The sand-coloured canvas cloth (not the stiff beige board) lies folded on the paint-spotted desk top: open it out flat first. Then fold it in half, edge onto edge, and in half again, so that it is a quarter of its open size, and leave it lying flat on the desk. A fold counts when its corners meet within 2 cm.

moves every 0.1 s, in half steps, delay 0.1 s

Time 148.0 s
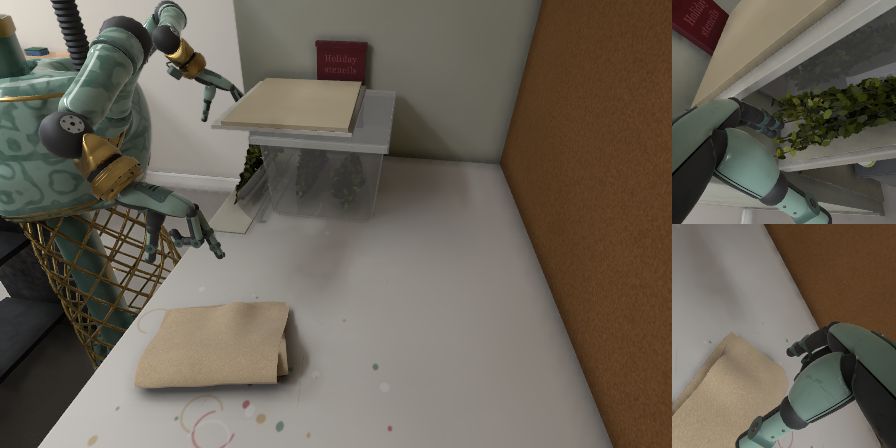C535 R448593357509598482600491498061t513490603i513589604m505537562e420535413 L434590489500600500407500462080t513510603i518411604m503411605e395541534

hold
hold
hold
hold
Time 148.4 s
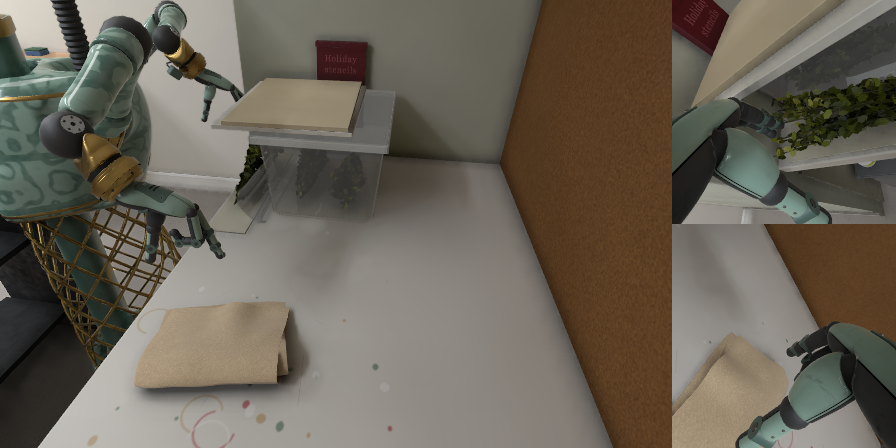C535 R448593357509598482600491498061t513490603i513589604m505537562e420535413 L434590489500600500407500462080t513510603i518411604m503411605e395541534

done
